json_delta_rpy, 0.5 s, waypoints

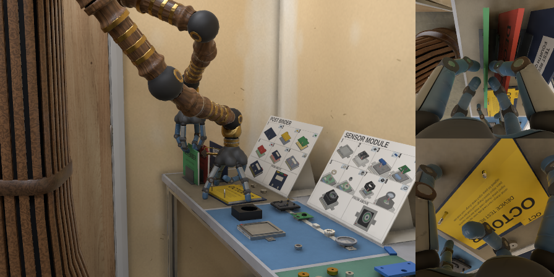R 574 181 17, 0 0 -100, 92 40 1, 65, tips 0 -110 179, 127 1 169, 0 -25 114, -127 0 169. L 418 428 143, 0 0 -100, 47 88 0, 32, tips 0 26 179, 26 0 179, 0 -26 179, -25 -1 179. Base. Camera 419 -1686 525, 3 99 -16, 100 -3 0

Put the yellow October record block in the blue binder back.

{"right": {"position": {"x": 0.3, "y": -0.5, "z": 27.5}, "thumb": {"thumb_x": 0.0, "thumb_y": 0.4, "thumb_z": 0.2}, "index": {"index_x": 0.3, "index_y": 0.0, "index_z": -0.4}, "middle": {"middle_x": 0.0, "middle_y": 0.1, "middle_z": 0.0}, "ring": {"ring_x": -1.1, "ring_y": 0.0, "ring_z": 0.0}}, "left": {"position": {"x": 2.2, "y": -0.5, "z": -0.6}, "rotation": {"roll": 0.0, "pitch": 0.3, "yaw": 0.2}, "grip": 0.09, "thumb": {"thumb_x": 0.0, "thumb_y": -8.7, "thumb_z": 0.1}, "index": {"index_x": -7.3, "index_y": 0.0, "index_z": 0.2}, "middle": {"middle_x": 0.0, "middle_y": 8.0, "middle_z": 0.3}, "ring": {"ring_x": 7.5, "ring_y": 0.9, "ring_z": -0.1}}}
